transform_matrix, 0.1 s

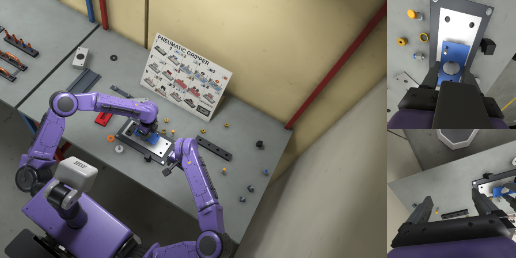R 443 -150 242, 0 0 -100, 0 100 0, 94. L 547 106 78, 0 1 -100, -99 -11 0, 55. Base. Camera -19 -331 1547, 44 17 -88, 58 -81 13
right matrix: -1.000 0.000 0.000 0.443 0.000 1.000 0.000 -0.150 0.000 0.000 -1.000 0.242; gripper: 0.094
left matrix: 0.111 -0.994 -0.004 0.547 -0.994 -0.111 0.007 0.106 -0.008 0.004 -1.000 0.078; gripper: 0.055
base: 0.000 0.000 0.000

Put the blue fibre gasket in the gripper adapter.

left matrix: 0.112 -0.994 0.007 0.547 -0.994 -0.112 0.003 0.106 -0.002 -0.007 -1.000 0.050; gripper: 0.045
